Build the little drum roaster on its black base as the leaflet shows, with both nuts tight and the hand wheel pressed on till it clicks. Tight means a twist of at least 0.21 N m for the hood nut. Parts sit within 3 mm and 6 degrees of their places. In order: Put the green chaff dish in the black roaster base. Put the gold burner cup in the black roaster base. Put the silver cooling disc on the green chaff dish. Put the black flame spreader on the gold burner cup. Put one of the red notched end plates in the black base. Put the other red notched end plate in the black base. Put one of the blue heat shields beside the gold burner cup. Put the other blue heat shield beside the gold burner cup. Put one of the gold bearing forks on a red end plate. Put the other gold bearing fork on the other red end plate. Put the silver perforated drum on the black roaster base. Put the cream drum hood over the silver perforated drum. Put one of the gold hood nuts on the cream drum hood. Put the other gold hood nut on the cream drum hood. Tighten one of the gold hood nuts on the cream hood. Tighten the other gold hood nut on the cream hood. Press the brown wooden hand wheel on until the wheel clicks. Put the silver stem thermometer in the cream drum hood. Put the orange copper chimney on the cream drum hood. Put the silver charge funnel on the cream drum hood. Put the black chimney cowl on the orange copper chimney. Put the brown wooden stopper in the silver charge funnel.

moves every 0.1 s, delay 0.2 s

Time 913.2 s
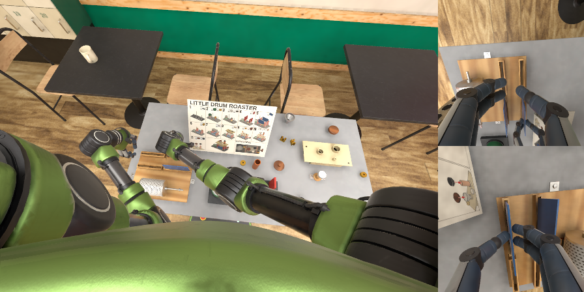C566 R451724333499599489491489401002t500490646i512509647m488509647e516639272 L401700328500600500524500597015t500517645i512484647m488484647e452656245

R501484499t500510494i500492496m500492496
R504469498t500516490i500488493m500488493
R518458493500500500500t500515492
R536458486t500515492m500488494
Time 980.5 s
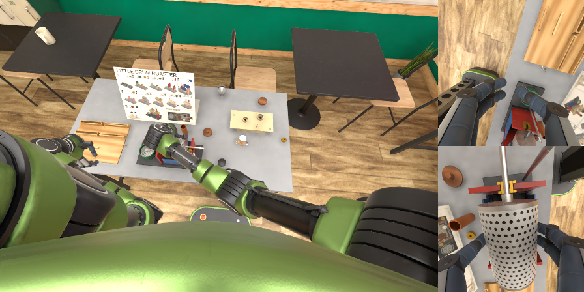C566 R447705337500600500491500400073t500455645i512545646m488545647e516640270 L370683311500600500489500599015t500517645i512484647m488484647e442656252

R501503499
R501504499501500501500
R501505499
R501505499
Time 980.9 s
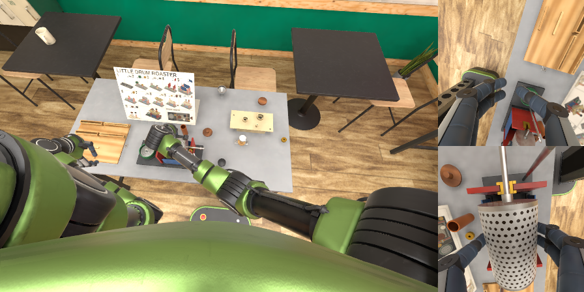C566 R448706337500600500492500400073t500455645i512545646m488545647e517640270 L370683311500600500489500599015t500517645i512484647m488484647e442656252

R501505499
R501505499
R501505499
R501505499
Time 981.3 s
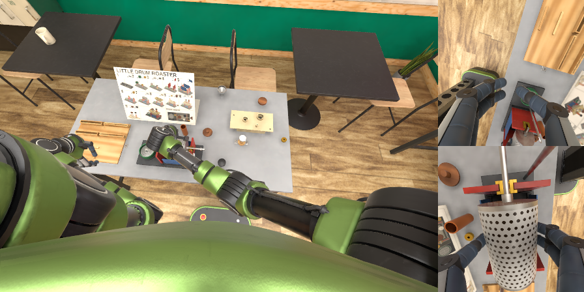C566 R448708337499600500492500400073t500455645i512545646m488545647e517640269 L370683311500600500489500599015t500517645i512484647m488484647e442656252

R501505499
R501505499
R501504499
R501503499
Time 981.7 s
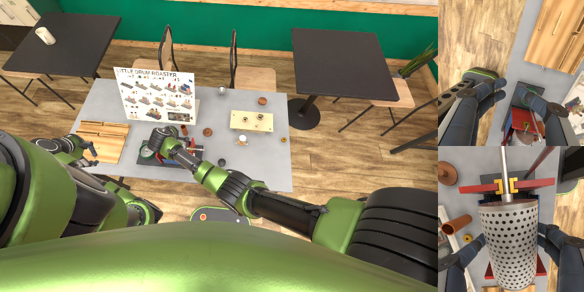C566 R448711337499600500492500400073t500455645i512545646m488545647e516640270 L370683311500600500489500599015t500517645i512484647m488484647e442656252

R501503499
R501502498
hold
hold
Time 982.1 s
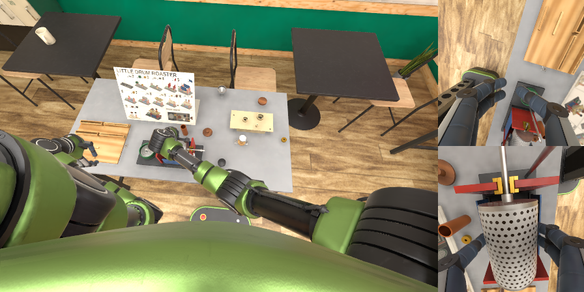C566 R448713337499600500492500400073t500455645i512545646m488545647e516640270 L370683311500600500489500599015t500517645i512484647m488484647e442656252

hold
R501499499t500520498i500482498m500483498
Rt500507500i500494500m500494500
Rt500499500i500501500m500501500
Rt500498500i500502500m500502500
Rt500497500i500503500m500503500
Rt500497500i500504500m500504500
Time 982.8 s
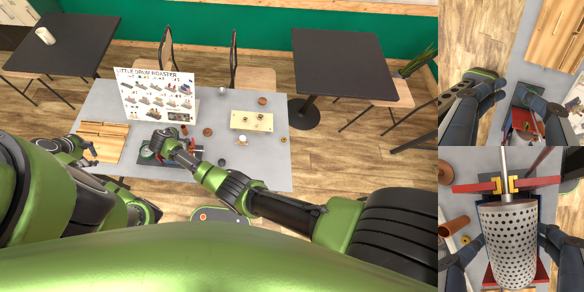C566 R447713337499600500492500400076t500453645i512546646m488546647e516640270 L370683311500600500489500599015t500517645i512484647m488484647e442656252

Rt500494500i500505500m500505500
Rt500496500i500503500m500503500
hold
hold
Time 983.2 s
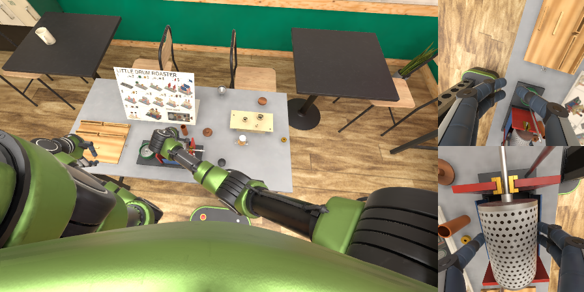C566 R447713337499600500492500400084t500449645i512550647m488550647e516640270 L370683311500600500489500599015t500517645i512484647m488484647e442656252

hold
hold
R501483499t500492500i500508500m500508500
R503467500t500485500i500515500m500516500
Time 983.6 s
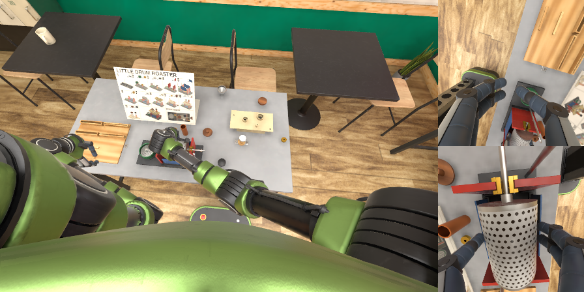C566 R447713337499600500492500400087t500447645i512552647m488551647e516640270 L370683311500600500489500599015t500517645i512484647m488484647e442656252

R513452506t500482501i500516501m500516501
R526449512
R542459520t500492499i500509499m500508499
R555475527t500496499i500505499m500505499
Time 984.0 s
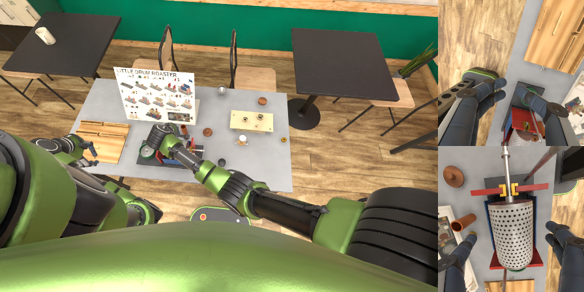C566 R449703338499600501492501400120t500430646i512568647m488568647e518641269 L370683311500600500489500599015t500517645i512484647m488484647e443656252

R562493531
R565504532
R566511532500501499500 L501499499
R565513532
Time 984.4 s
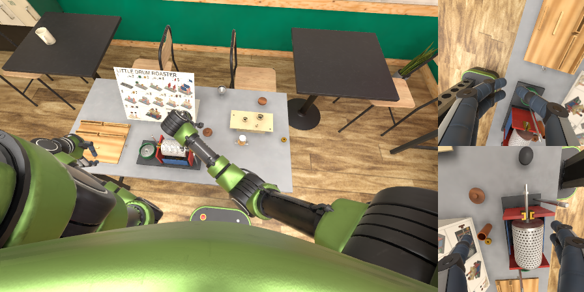C566 R466695348499600500492500400126t500425645i512573646m488574647e527645270 L370683311500600500489500599015t500517645i512484647m488484647e442656252

R565514532
R565515532
R566515532500500500500
R566515532
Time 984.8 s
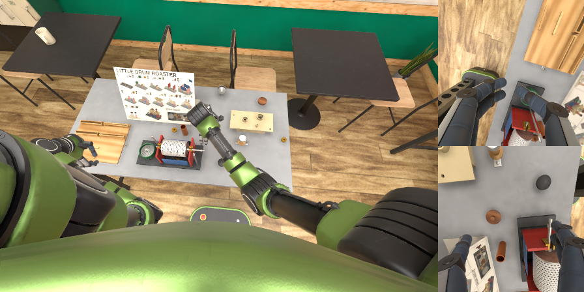C566 R487700359499600500491500400126t500425645i512573646m488574647e536648271 L370683311500600500489500599015t500517645i512484647m488484647e442656252

R566515532
R565515532
R565515532
R565514532
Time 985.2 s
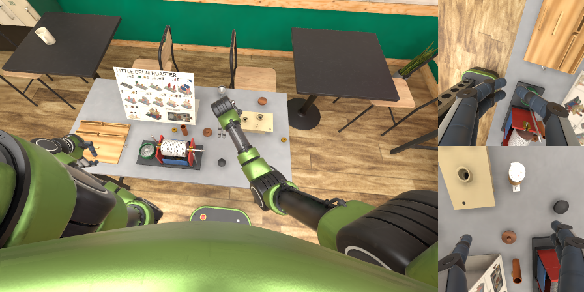C566 R508705370499600499491499400126t500425645i512573646m488574647e542648274 L370683311500600500489500599015t500517645i512484647m488484647e442656252

R565514532
R565515532501500499500
R564518531
R560521529
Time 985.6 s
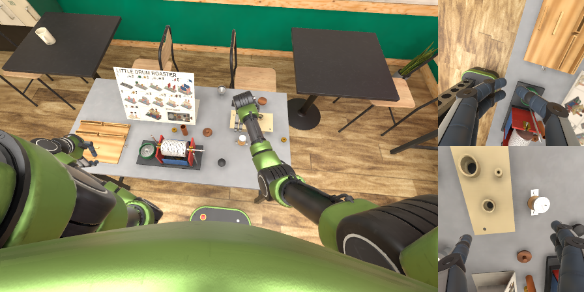C566 R529710382499600499491499400126t500425645i512573646m488574647e548646280 L370683311500600500489500599015t500517645i512484647m488484647e442656252

R544525521
R527526511
R513520504
hold
